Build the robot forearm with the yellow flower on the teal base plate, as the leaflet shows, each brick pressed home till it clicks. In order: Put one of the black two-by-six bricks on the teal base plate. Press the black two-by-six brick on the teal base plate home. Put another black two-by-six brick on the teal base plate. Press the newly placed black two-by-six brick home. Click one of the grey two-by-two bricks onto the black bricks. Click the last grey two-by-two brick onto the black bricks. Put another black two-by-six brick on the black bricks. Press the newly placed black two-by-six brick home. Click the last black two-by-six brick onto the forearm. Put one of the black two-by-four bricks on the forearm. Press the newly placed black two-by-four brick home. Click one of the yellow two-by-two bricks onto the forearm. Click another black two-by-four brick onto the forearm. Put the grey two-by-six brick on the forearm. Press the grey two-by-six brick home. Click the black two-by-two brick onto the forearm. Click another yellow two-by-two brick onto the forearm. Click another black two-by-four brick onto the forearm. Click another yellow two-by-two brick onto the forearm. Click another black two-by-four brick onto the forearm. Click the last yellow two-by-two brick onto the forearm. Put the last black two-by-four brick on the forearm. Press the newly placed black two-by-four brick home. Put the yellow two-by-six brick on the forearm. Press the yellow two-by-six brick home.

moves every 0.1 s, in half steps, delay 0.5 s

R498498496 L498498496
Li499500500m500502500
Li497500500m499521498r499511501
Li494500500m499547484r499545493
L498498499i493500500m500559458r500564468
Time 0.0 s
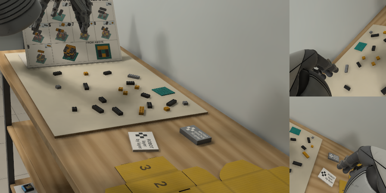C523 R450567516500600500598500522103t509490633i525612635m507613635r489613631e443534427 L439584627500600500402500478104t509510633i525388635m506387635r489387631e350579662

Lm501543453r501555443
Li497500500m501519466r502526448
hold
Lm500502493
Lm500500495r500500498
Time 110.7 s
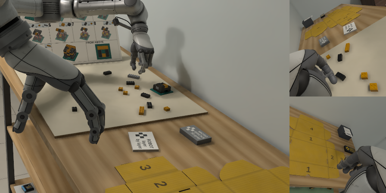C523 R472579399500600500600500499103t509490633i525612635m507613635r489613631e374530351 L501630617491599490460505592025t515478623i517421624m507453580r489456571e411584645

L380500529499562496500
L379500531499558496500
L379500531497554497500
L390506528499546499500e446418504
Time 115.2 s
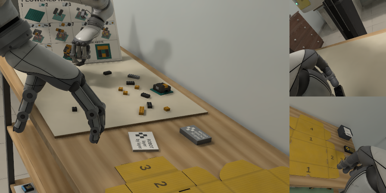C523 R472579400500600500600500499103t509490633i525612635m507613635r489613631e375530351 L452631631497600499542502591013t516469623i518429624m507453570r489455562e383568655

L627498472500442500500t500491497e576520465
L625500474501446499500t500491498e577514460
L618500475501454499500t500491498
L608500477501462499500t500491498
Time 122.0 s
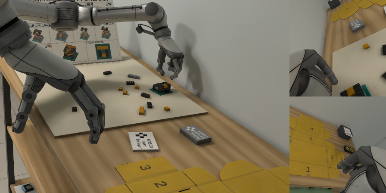C523 R472579399500600500600500499103t509490633i525612635m507613635r489613631e374529351 L532632614497600493432503574021t515475622i517424624m507453580r489456571e432587631

L465490530501494499500t498508502i499491502
L449490548501484499500
L433494561501474499500t499504503
L421498571504460499500
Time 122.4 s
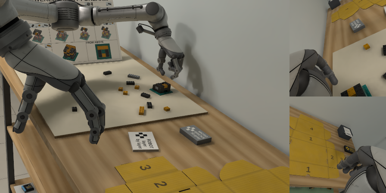C523 R472579399500600500600500499103t509490633i525612635m507613635r489613631e374529351 L533632614497600493433503574021t515475622i517424624m507453580r489456571e432587631

L415502574506454497500t500501501e384466563
L421506568506458497500
L433510558504466499500
L451522542501476499500
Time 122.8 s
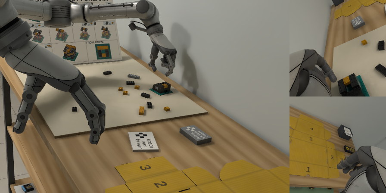C523 R472579399500600500600500499103t509490633i525612635m507613635r489613631e374529351 L524630621499600494426503568033t514483624i516415626m507453580r489456571e424586637

L467530529500486500500
L482530516
L490524507
L496512501
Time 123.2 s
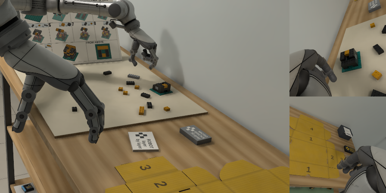C523 R472579399500600500600500499103t509490633i525612635m507613635r489613631e374530351 L508631637502600498409502542034t514484625i516414626m507453580r489456571e399580651

hold
hold
L496510501
L496522504
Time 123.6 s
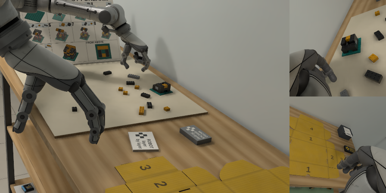C523 R472579399500600500600500499103t509490633i525612635m507613635r489613631e374530351 L502638642502600499406502533034t514484625i516414626m507453580r489456571e390578653

L497522503
L497516500
L497510500
L499506499t500498498i500502498
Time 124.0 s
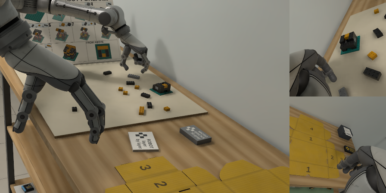C523 R472579399500600500600500499103t509490633i525612635m507613635r489613631e374530351 L502639643502600499406502533034t514484625i516414626m507453580r489456571e390578653

Lt501495497i500506498
hold
Li501505499
Li500504500
